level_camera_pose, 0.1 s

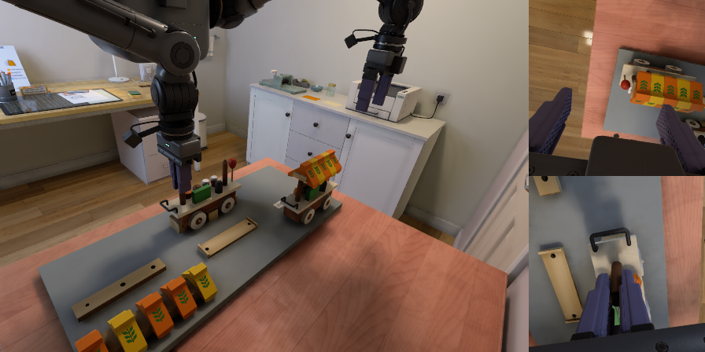R -159 344 513, 1 100 0, -74 1 67, 13. L 287 155 672, 0 100 0, -67 0 -74, 94. Base. Camera 486, 5 51 86, 100 -9 0
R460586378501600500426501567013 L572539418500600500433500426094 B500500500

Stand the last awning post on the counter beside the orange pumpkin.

R460587378501600500427501568025
